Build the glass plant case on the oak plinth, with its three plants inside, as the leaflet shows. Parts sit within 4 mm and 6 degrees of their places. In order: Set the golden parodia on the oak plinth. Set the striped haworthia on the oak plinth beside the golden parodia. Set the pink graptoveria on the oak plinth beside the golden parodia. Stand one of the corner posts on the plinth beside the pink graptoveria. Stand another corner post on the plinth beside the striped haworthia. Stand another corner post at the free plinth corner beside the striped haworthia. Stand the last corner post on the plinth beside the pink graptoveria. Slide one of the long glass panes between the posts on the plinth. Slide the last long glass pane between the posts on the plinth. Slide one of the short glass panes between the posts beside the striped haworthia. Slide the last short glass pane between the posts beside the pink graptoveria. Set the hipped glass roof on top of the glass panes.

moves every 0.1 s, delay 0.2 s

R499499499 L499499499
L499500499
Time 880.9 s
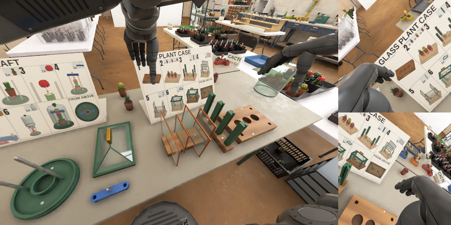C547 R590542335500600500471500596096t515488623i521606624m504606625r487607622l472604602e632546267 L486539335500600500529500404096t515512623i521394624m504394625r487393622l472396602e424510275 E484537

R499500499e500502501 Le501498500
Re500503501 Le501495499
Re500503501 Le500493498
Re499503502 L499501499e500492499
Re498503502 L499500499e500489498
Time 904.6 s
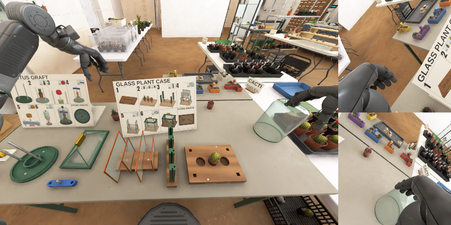C545 R615566322500600500497500600096t515488623i521606624m504606625r487607622l472604602e635572244 L417558371500600500468500405070t515496624i521411625m504411625r488410622l473410609e385549285 E499540

L500553499e490523487
L501553499
L500552499
L500550499500500499500
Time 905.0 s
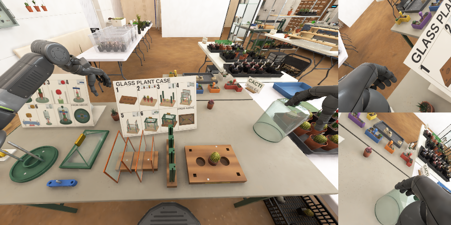C545 R615566321500600500497500600096t515488623i521606624m504606625r487607622l472604602e635571244 L415581372500600500469500405070t515496624i521411625m504411625r488410622l473410609e381559280 E499540

L500537499
L499525499
L499512499
hold
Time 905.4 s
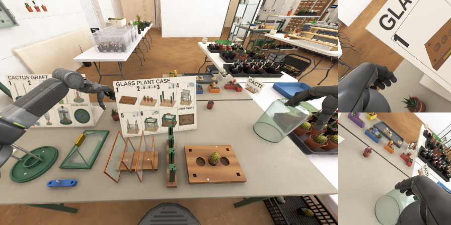C545 R615566321500600500497500600096t515488623i521606624m504606625r487607622l472604602e635571244 L415600372500600500469500405070t515496624i521411625m504411625r488410622l473410609e380566278 E499540

hold
hold
L500505500t500493500i500506500m500506500r500505500l500505500
L500513500t500487500i500512500m500511500r500511500l500511500
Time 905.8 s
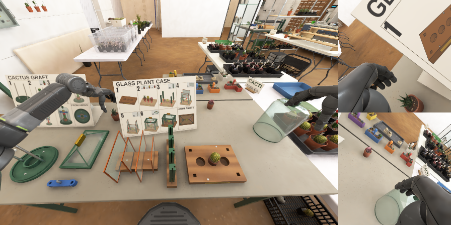C545 R615566322500600500497500600096t515488623i521606624m504606625r487607622l472604602e635571244 L415602372500600500469500405070t515496624i521411625m504411625r488410622l473410609e380566277 E499540

L500521499t500487500i500513500m500512500r500511500
L500525499t500489500i500512500m500512500r500512500l499506499
L500527500t500492500i500505500m500505500r500505500
L500525500t500498500i500504500m500505500r500506500l500504500e501506499
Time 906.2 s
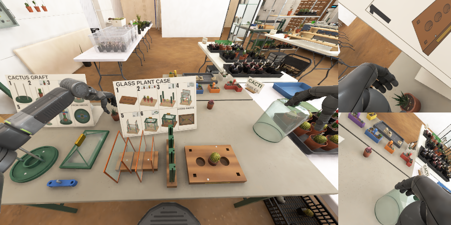C545 R615566322500600500497500600096t515488623i521606624m504606625r487607622l472604602e635571244 L415611372500600500469500405043t515483624i521425625m504424625r488423622l473421609e381570277 E499540

L500521499t500498500
L499515499m500501500l500504500
L499510499500500501500t500492499i499503500r500505500l500506500
Lt500490498i499504499m500501499
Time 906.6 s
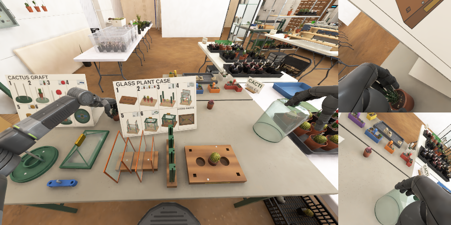C545 R615566322500600500497500600096t515488623i521606624m504606625r487607622l472604602e635571245 L415620373500600500469500405038t516481624i521428625m504428625r488429622l472425609e381572276 E499540

Lt500490498i500506499m500503499r500504500l500505500
Lt500490498i500507498m500504499
Lt501489498
Lt501488498i500508498m500505499
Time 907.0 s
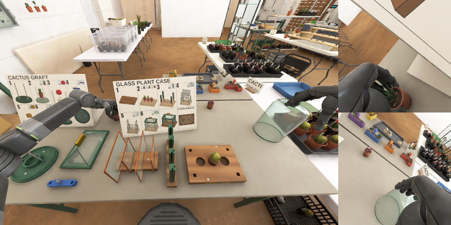C545 R615566322500600500497500600096t515488623i521606624m504606625r487607622l472604602e635571244 L415621373500600500469500405036t515479624i521428625m504428625r488433622l472432609e381573276 E499540

L499497499t501487498
L499489499t501485497i499509499
L500478500
L500465500t501483496i499511498m500506499r500501500
L500455499t501485497i500510498
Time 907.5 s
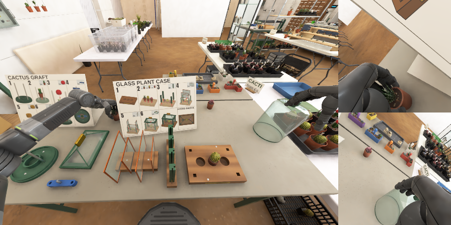C545 R615566321500600500497500600096t515488623i521606624m504606625r487607622l472604602e635571244 L415618372500600500469500405035t515478624i521428625m504428625r488434622l472432609e381571276 E499540

L500448499t501487497i500509498
L499445499t501489498i500508499m501505499
L500445499t501491499i500507499m501504499
L500445499t501492499i500506499e503476508
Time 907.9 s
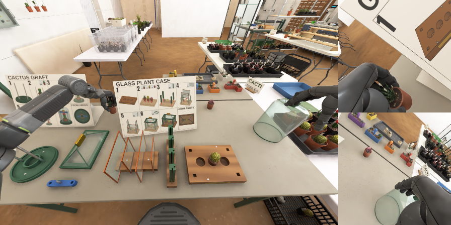C545 R615566322500600500497500600096t515488623i521606624m504606625r487607622l472604602e635571244 L415599373500600500469500405035t515478624i521429626m504428625r488435622l472432609e381564278 E499540

L499445499t500493499i499505499m500503499
L499444499t500495499i499504499m500502499
L500445499t500496499i500503499
L501446499
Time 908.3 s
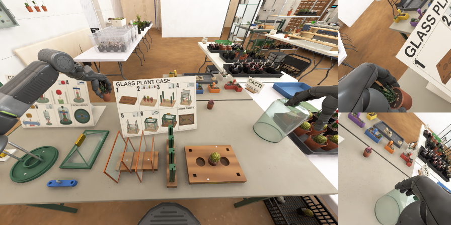C545 R615566321500600500497500600096t515488623i521606624m504606625r487607622l472604602e635571244 L415575372500600500469500405036t515479624i521429626m504428625r488435622l472432609e383554282 E499540

L506448496t501494499
L514454490t501489498i499506499m500503499
L528470482t501484497i499508498m500504499e504485502
L539486475t501482496i499509498m500505499e500493499
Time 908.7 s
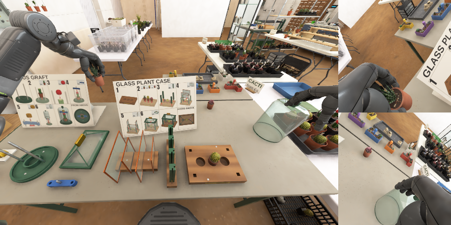C545 R615566321500600500497500600096t515488623i521606624m504606625r487607622l472604602e635571244 L417553371500600500469500405036t515480624i521429625m504428625r488435622l472432609e387544287 E499540

L544496472t501483497i500510498l500501500e500499500
L546498471t501485497e503500503
L546499472t501486497i500509498e505498504
L545499472500500499500t501489498i499508499m500504499
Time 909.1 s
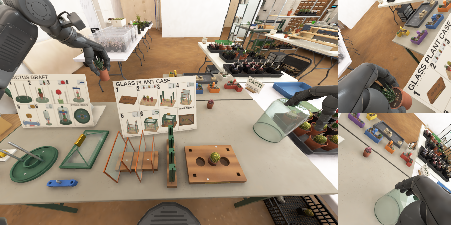C545 R615566321500600500497500600096t515488623i521606624m504606625r487607622l472604602e635571244 L435547361499600500469500405035t515478624i521429625m504428625r488435622l472433609e388542287 E499540

L546499471t501491499i499506499
L545500471t501492499
L545498472t501494499i500505499m500503499
L545499473t501495499i500504499
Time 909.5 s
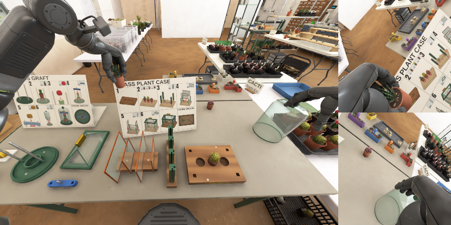C545 R615567322500600500497500600096t515488623i521606624m504606625r487607622l472604602e635572245 L455548350500600501470501405036t515479624i521429626m504428625r488435622l472433609e392542291 E499540

L545499472t500496499i500503499m500502499
L545499472e527487515
L544499472t500492499i500504500e529486514
L544500472t501487498i500507499m500503499e532486514
